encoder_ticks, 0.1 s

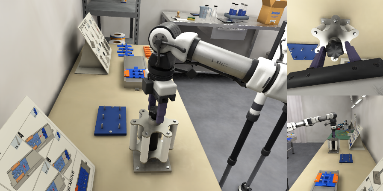R joints -46 97 80 92 82 99 134, 778 -5 184, 0 0 -100, 3 100 0, 52. Torso joints 672. Camera 1017 438 546, -34 -78 -52, -93 36 7
1524,3157,2962,3094,2979,3178,3576,52,672

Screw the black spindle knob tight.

1524,3156,2962,3094,2979,3178,3582,66,672
